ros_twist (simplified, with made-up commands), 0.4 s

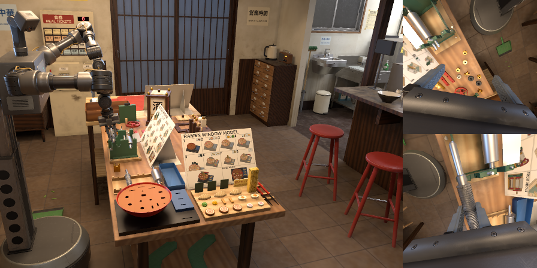R 477 -130 199, 13 0 -99, 99 2 13, 27. L 431 220 330, -1 0 -100, -77 64 1, 110. Base. Camera 435 -1933 941, 28 88 -38, 96 -29 4

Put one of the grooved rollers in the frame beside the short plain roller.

right_twist: {linear: {x: 0.057, y: 0.251, z: -0.017}, angular: {x: 0.00, y: -0.23, z: -0.01}}
right_gripper: {position: 0.000}
left_twist: {linear: {x: 0.000, y: 0.000, z: 0.000}, angular: {x: 0.00, y: 0.00, z: 0.00}}
left_gripper: {position: 0.110}
cmd_vel: {linear: {x: 0.000, y: 0.000}, angular: {z: 0.000}}
